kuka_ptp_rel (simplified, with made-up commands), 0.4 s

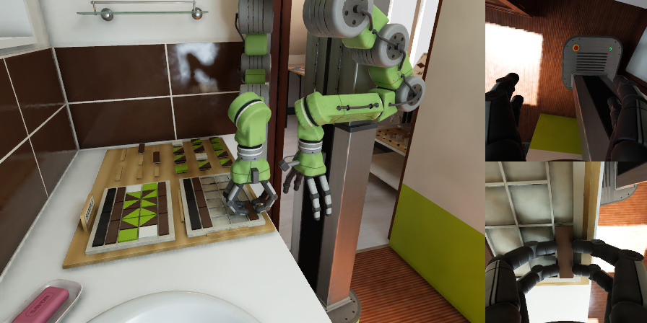R joints -61 -2 53 53 133 130 26, 297 203 21, 0 1 -100, -98 19 0, 17, tips 18 -18 130, 18 15 130, -18 15 130, -18 -17 131. L joints 2 -62 8 148 142 115 -131, 125 200 6, 0 0 -100, 0 -100 0, 126, tips 18 74 147, 18 -74 147, -18 -74 147, -18 74 147. Torso joints 730. Base. Camera 582 801 456, -37 -83 -41, -91 41 -2

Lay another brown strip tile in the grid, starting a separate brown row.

R: GRIP(20.8)
R: SET_thumb({thumb_x 0.0, thumb_y -3.9, thumb_z 0.9})
R: SET_index({index_x 0.0, index_y 6.5, index_z 1.9})
R: SET_middle({middle_x 0.0, middle_y 7.4, middle_z 2.3})
R: SET_ring({ring_x 0.0, ring_y -9.5, ring_z 3.7})
L: PTP_REL {A1 0.06, A2 0.01, A3 0.01, A4 -0.01, A5 -0.01, A6 0.01, A7 -0.07}
